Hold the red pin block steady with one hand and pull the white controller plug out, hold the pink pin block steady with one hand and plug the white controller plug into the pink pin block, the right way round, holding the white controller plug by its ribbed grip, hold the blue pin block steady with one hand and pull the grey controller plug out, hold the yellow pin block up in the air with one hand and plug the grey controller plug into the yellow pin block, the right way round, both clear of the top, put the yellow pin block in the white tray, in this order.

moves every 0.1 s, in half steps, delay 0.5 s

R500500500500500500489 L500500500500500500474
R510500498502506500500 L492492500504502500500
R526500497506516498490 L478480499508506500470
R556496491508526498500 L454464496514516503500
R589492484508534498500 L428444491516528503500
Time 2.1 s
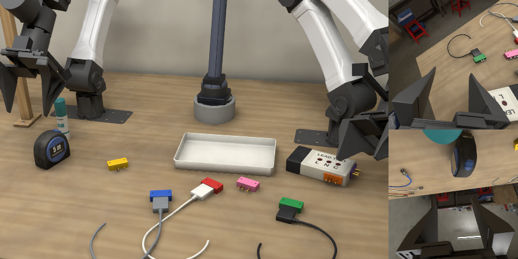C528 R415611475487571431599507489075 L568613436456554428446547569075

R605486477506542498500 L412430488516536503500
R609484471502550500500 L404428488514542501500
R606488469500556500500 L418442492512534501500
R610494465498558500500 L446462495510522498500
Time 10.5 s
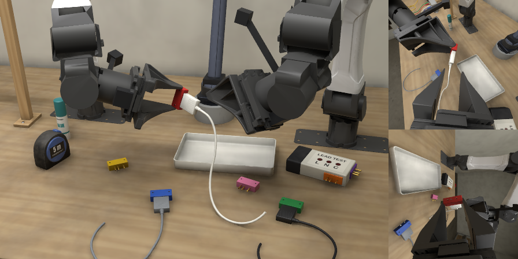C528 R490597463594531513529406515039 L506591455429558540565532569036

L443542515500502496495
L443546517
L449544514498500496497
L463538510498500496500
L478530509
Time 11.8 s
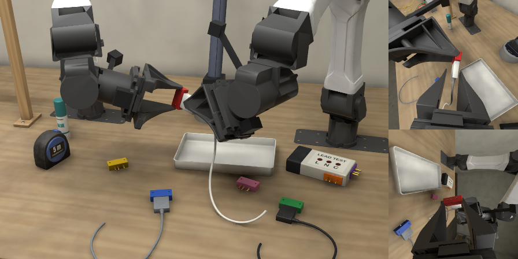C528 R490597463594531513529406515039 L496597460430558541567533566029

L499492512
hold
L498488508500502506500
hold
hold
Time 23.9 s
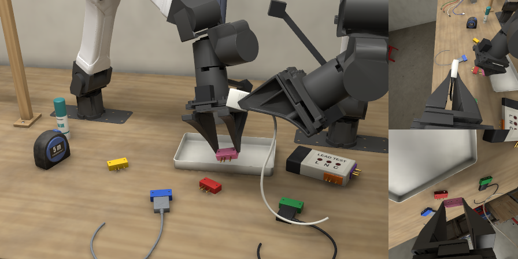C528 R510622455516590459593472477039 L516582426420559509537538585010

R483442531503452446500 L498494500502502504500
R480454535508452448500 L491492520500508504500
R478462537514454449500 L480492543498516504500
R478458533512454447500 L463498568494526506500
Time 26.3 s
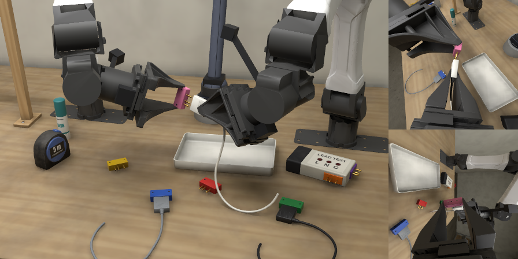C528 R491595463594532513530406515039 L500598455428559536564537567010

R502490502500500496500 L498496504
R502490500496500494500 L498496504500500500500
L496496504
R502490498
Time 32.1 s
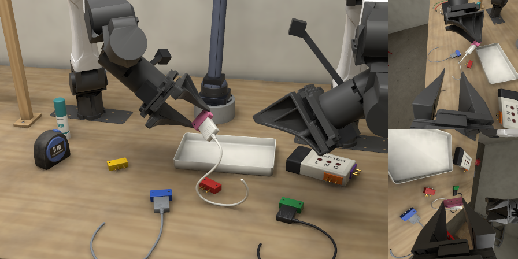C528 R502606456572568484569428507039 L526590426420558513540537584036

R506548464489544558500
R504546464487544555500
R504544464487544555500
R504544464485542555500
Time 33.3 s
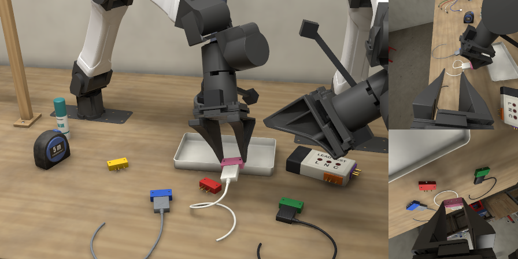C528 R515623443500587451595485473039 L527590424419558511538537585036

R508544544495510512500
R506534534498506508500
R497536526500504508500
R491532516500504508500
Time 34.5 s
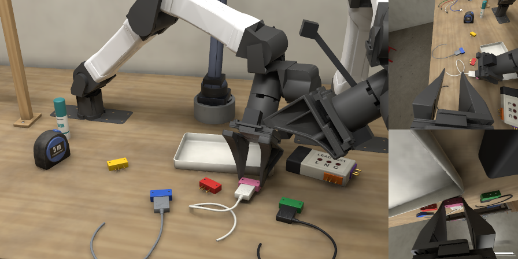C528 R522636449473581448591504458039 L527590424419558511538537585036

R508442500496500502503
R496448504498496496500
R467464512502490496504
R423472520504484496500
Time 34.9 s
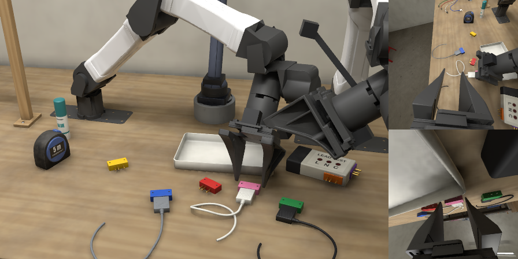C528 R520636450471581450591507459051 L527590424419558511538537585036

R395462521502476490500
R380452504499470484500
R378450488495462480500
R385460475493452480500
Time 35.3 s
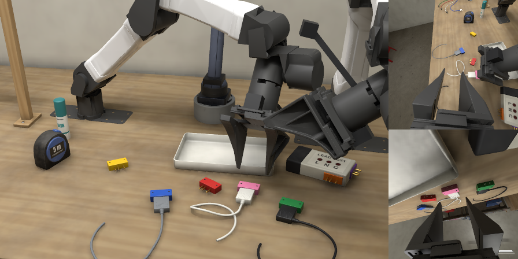C528 R520630450472581449591506459058 L527590424419558511538537585036

R393474467493442484500
R406486462493434486500
R426494453491430488500
R471508441492432490500
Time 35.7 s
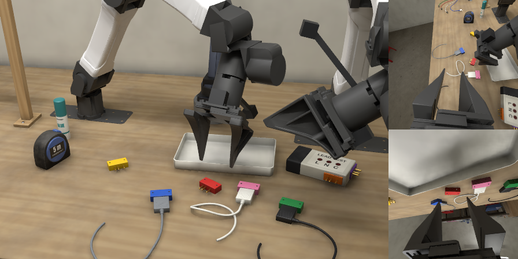C528 R499627455476583450594508467058 L527590424419558511538537585036

R513520437494440492500
R536534452498454496500
R539550476502468500500
R526544491
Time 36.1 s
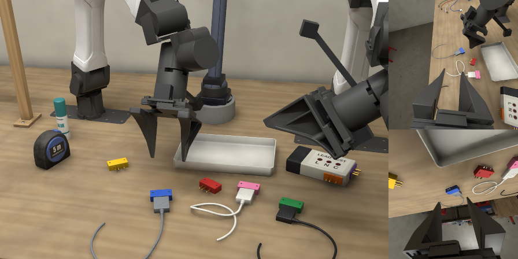C528 R479625452490584447599503486058 L527590424419558511538537585036

R520524495502488500500
R514510497
hold
R508512498
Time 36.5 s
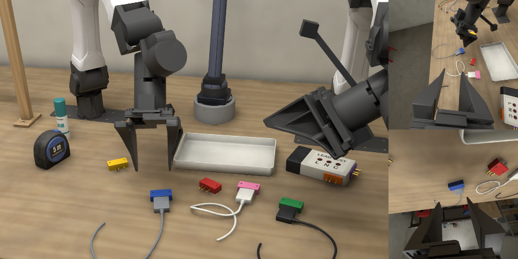C528 R479629445503584446600501507058 L527590424419558511538537585036

R508522492500492498500
R509536486500490498500
R507548484500490498500
R504560490
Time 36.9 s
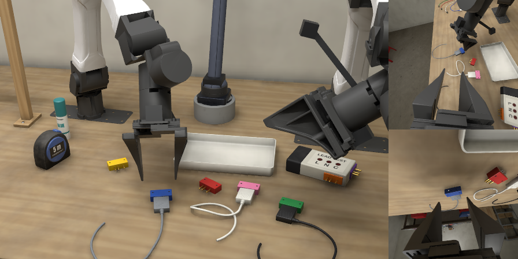C528 R480631445504584447599502511058 L527590424419558511538537585036

R498558498504492500500
R496548504504494502500
R496532502504496500500
hold
hold
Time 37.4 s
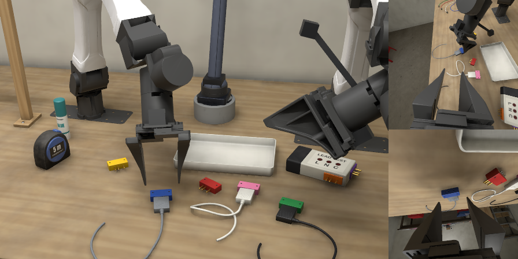C528 R481635443507584446599501514058 L527590424419558511538537585036

hold
R496490494498502500500
R495472488494506500500
R490488490496508502500
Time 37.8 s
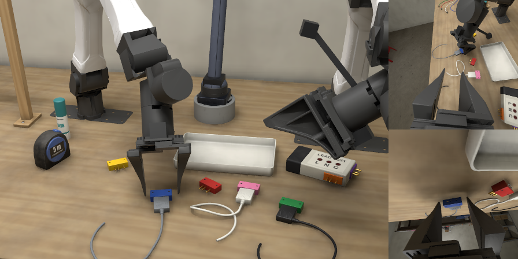C528 R481639443507585447599501515058 L527590424419558511538537585036

R486510493498508504460
R488514493500508504460
R488516493500506504460
R490516496500506504490
R492510496500506502490
R496484498500502500490
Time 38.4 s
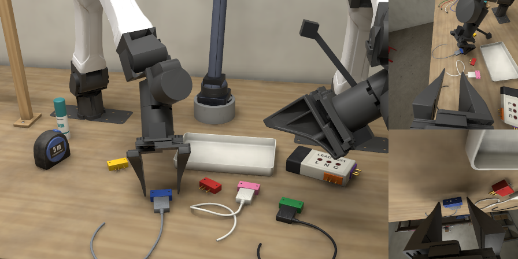C528 R480638443506584447599502514045 L527590424419558511538537585036

R502450500502498496500
R506412502504494492500
R510374504505490486500
R514344507507486474500
R513338517512482465500
R510352533520478459500
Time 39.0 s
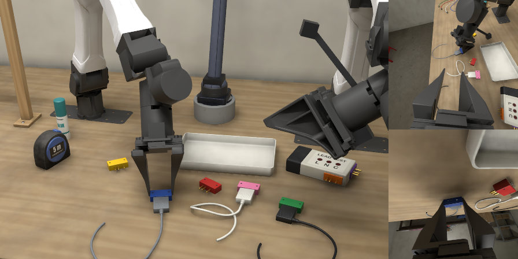C528 R480638443505585447599502513039 L527590424419558511538537585036

R510376549528474455500
R515394563532472453500
R521408569534470452500
R529426565534470450500
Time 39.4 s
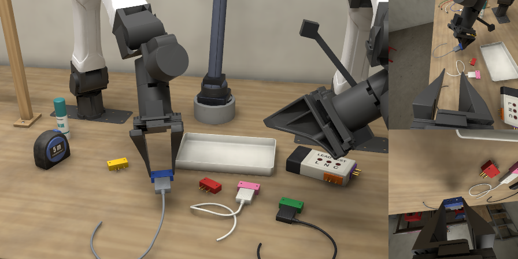C528 R482621442515584448598493517039 L527590424419558511538537585036

R531444558532470447500
R534462554533472445500
R532474552531472445500 L498494496
R532478548529472443500 L487484511500504502500
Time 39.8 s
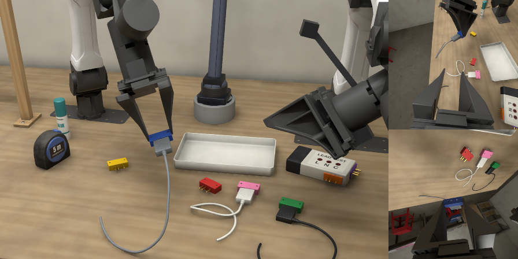C528 R482606445535584459593472523039 L527590424419558511538537585036

R532484546527472443500 L474476533502508498500
R530490545529472443500 L457472564502516496500
R528494545529472443500 L440470589502524494500
R526492545531474443500 L427476605498530496500
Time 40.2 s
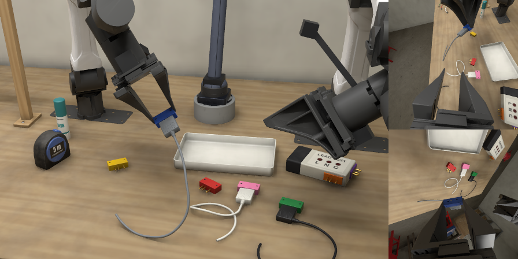C528 R485600451557579475582449526039 L527590424419558511538537585036

R524488547531474441500 L423490609496532496500
R520482543531474441500 L425510607496532496500
R518476535529476441500 L427524601496530496500
R513478521524482449500 L442528585496526496500
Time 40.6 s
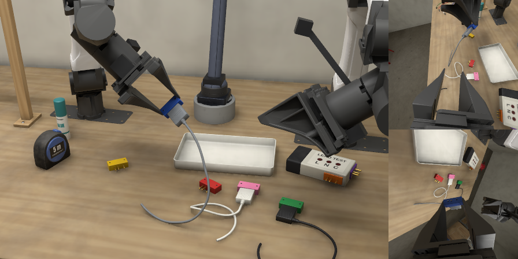C528 R488598456575565490565429527039 L522587429420558516544537582036

R510484510520486459500 L457526568496520496500
L476518541496512498500
R504486500 L489510522
hold
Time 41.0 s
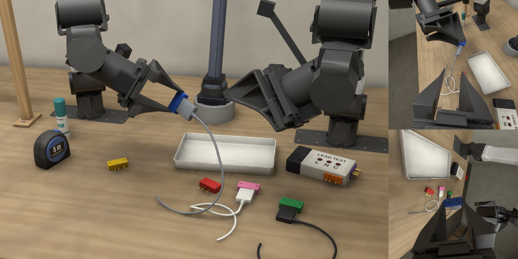C528 R490597461588547506544413523039 L510587446425558531558537572036

hold
R502486494500500490500
hold
hold
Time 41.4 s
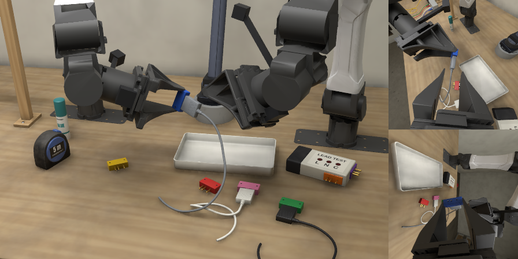C528 R491597462593534514531407517039 L504590455429558539566536566036

L494500506498498502500
L482500507502496508500
L471510515503496512500
L461522520503496516494
L459526522
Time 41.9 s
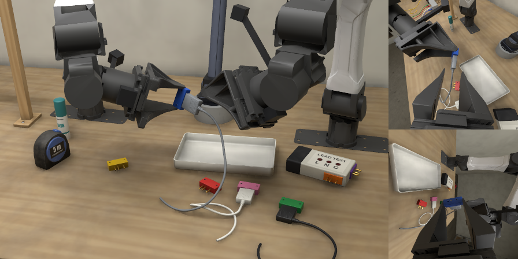C528 R491596462594532515529406517039 L504590455428558538565537566036

L459526516497496512500
L465518510496498510500
L476510507496498506500
L484504505496500504500
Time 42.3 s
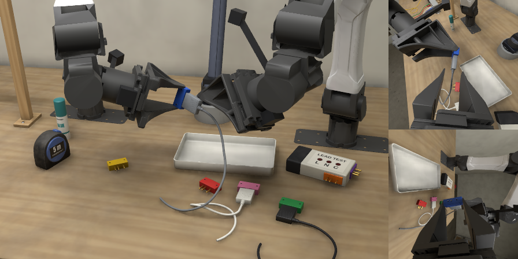C528 R491596462594532515529406517039 L502593456427557538564536568030

L492502504498500502497
L496500504498500500497
hold
hold
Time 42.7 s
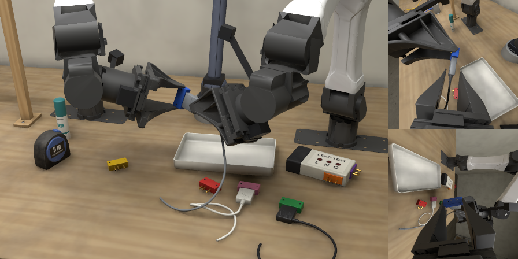C528 R491596462594532515529406517039 L497599459426555538563538568030

hold
L502492508502500502500
L504486510504498502500
L506482508
L508482508
L508482508
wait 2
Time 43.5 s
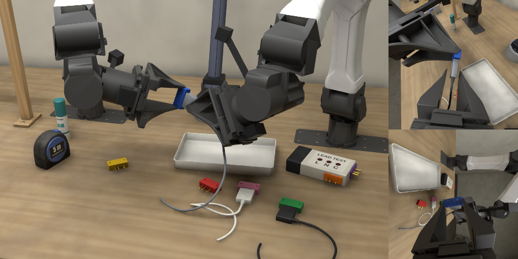C528 R491596462594532515529406517039 L497598459425555538562539568027

hold
L504486508502500504473
hold
hold
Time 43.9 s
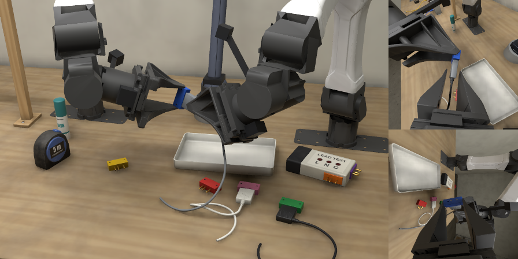C528 R491596462594532515529406517039 L497598459425555537562538568027

hold
R500494496 L504492504502498502500
R498490510512502499500 L509508486496494496500
R495484526524504501500 L514524465489488487500
R492476542536504504500 L521538445483482481500
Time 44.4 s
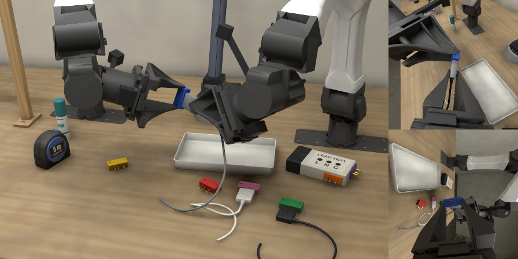C528 R491596463594531515529406517039 L497597459425554537562539568011

R489468556548504502500 L525550427477476477500
R489462564552504502500 L530558415473472473500
R487458569558504501500 L534564405471470471500
R486454575560504501500 L539568398469468469500
R486452577562504501500 L539568396468466466500
R489458568554502501500 L532560409471470471500
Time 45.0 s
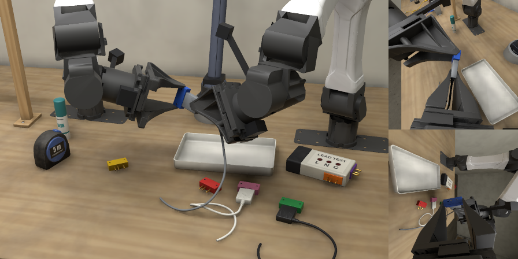C528 R491596463594532515530406514039 L497598458425555536562538569010

R491464556542502500500 L525548427477476477500
R494472542532502499500 L516536447483482483500
R497480530522502501500 L512526463487488487500
R497482528520500501500 L510524464486488489500
L512524465
R495482528
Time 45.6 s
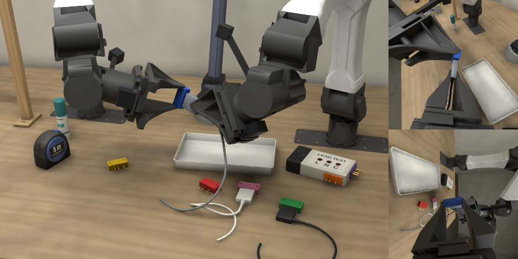C528 R491596463594532515530405512039 L498598458425556536562538569010

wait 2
R494480534524502501500 L514528459485486487500
R492476540532502501500 L516534449483484485500
R489468556544502502500 L527546429477476479500
R487458571558502503500 L536562406469470471500
R484450583568502503500 L543572390466464466500
R484444591576504504500 L550578376462460462500
R483438597582504504500 L554584366458458458500
R483436597584504504500 L556586364458456458500
R486444587574504503500 L548576380462462462500
R489452574560502501500 L535562402467468470500
R498462552538500498500 L519542433475480481500
R506482498496500494500 L487502511498506500500
R509492482480500493500 L478490539508514506500
hold
L491490520
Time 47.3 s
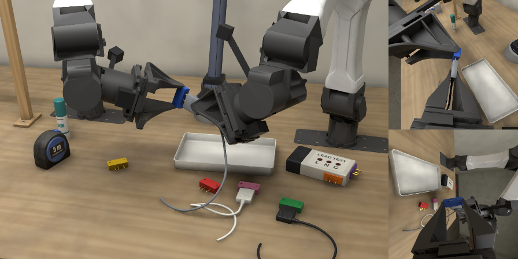C528 R489595467593532518532405501039 L500602453427562528559538571010

hold
R504488496492500498500 L498492510
R500502494494504510500 L505486512508506506500
R497518488491508524500 L515478513510512510500
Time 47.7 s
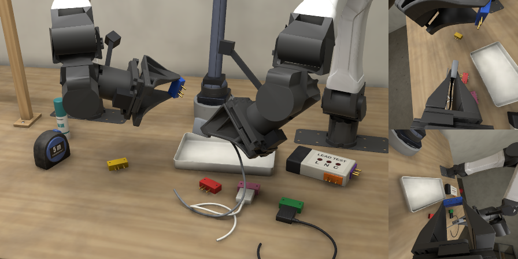C528 R489594470593530521533406493039 L501604449428566522559540570010

R493534480484512535500 L529464515513516515500
R489544473478516545500 L537454516515518517500
R488550465472516549500 L538456508515516515500
R486552457468518551500 L532464507
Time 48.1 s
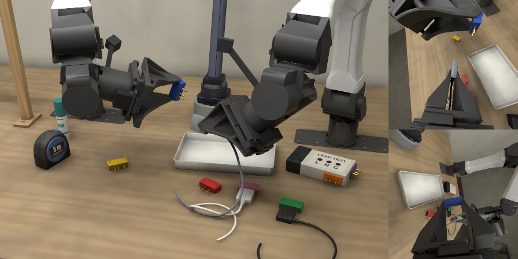C528 R490594469593531520532405496039 L500603450428565523559540570010

R486554453464518552500
R484554453464518552500 L512484509
R484554453462518552500
R482552451462520552500
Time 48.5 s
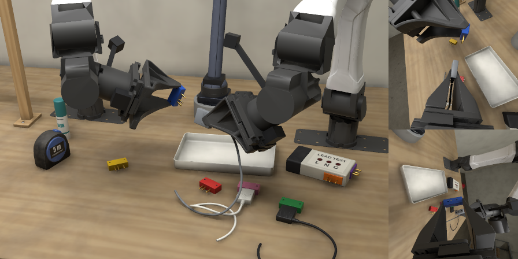C528 R489599466588545513546411500039 L505599451426561530561540569010

R480550449462520552500
R478548447462520552500
R477546445460520552500
R475546445460520552500
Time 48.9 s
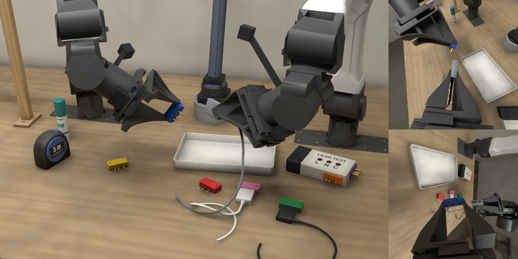C528 R488605462578562501562422508039 L507598452427559534563538568010

R474554447462520552500
R472562449466520552500
R472560447466520552500
R473556445464522552500
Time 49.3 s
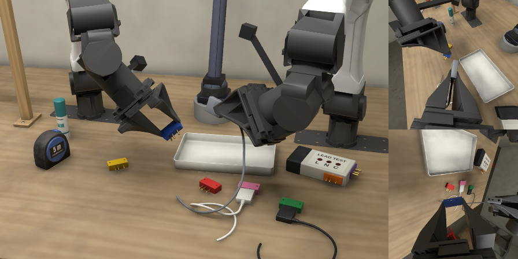C528 R486612457562577486578439515039 L508598453427559535563538568010

R475554445464522552500
R474556447464520552500
R474560453466520548500
R474562457470518543500
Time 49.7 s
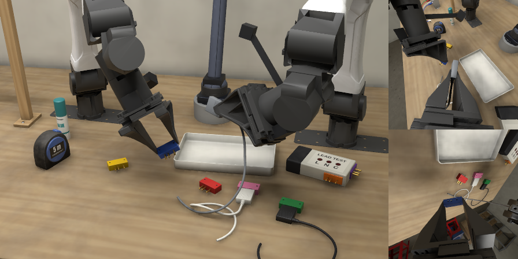C528 R485620452542586471591461518039 L508598453427559535563538567010

R480568467477514531500
R485572477485510519500
R488566489491508512500
R490554498498506506500
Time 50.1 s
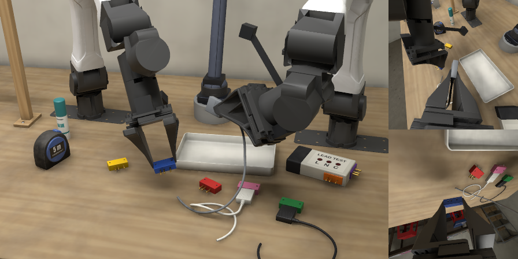C528 R483626446520587455598485516039 L508598453427559535563538567010

R494536500498504504500
hold
hold
hold
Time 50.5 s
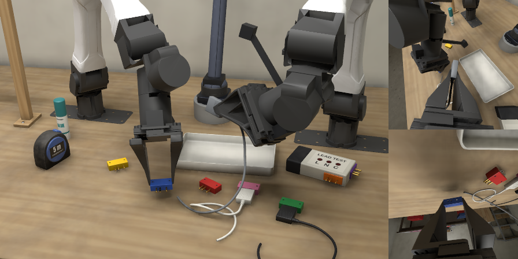C528 R481635443506585447599501512039 L508598453427559535563538567010

R506512498500498500512
R512502497500496498500
R508476500500498498500
R502446504498502500500
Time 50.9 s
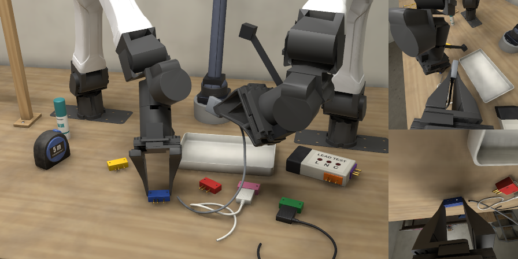C528 R480639443504584446599502511039 L508597453427559535563538567010

R502422504496502500500
R504404502492500498506
R497412514492490494500
R484436535494480492500
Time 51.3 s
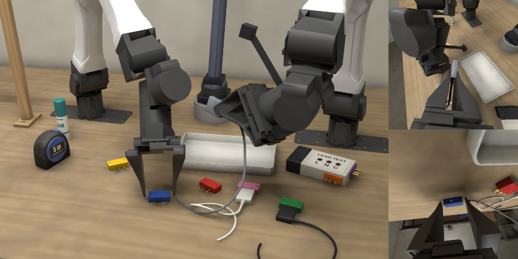C528 R480639443504584446599502511051 L508597453427559535563538567010

R459460570498470494500
R435480603502462496500
R416492618502458498500
R414496618498456498500
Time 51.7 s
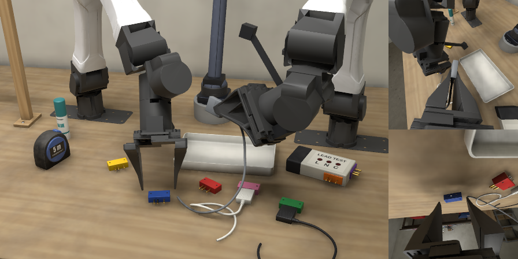C528 R480630443506583444599501512057 L508597453427559535563538567010

R421506610494456498500
R431520601494458498500
R446534578498468500500
R464538552502478500500
